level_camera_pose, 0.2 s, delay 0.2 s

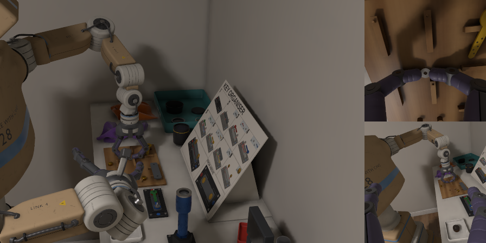R -146 584 983, -24 7 97, 92 33 20, 126, tips 0 -74 146, 0 74 147. L -151 889 1502, 0 100 0, 99 0 15, 9, tips 0 13 130, 0 -13 130. Base. Camera 1716, 1 44 90, 100 -3 0
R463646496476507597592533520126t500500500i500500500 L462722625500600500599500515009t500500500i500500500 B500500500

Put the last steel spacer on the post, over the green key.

L462722625500600500599500515000t500497498i500504498
